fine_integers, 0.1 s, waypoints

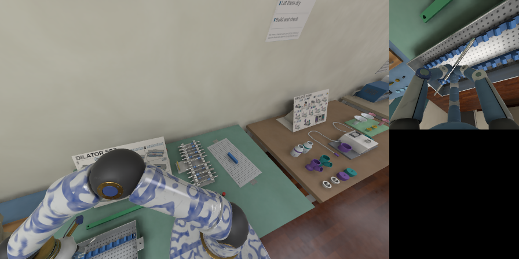R 180 527 106, -1 11 -99, -86 -51 -5, 1, tips 0 -12 146, 5 4 146, -6 4 145. Base. Camera 17 123 768, 67 -25 -70, -34 -94 0
17952,52669,10636,-26524,15013,899,139,0,-1248,14586,508,391,14557,-610,382,14520,0,0,0

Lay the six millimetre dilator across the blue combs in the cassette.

16601,58292,10687,-29307,7214,596,0,0,-50,13942,-854,-552,13528,729,-435,13603,0,-16,-1
